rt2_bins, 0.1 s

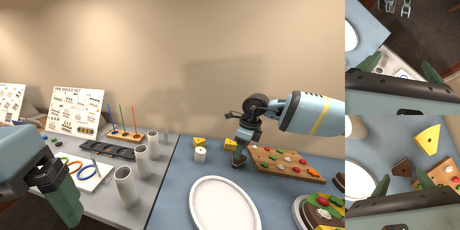R 510 -405 77, 1 0 -100, 50 -87 0, 71. L 340 134 244, 0 0 -100, 0 100 0, 110. Base. Head -16 25. Camera 228 -25 420, 87 -25 -42, -28 -96 0

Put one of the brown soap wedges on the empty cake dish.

0 127 129 122 128 128 128 90 128 128 128 128 128 128 0 128 128 128 128 128
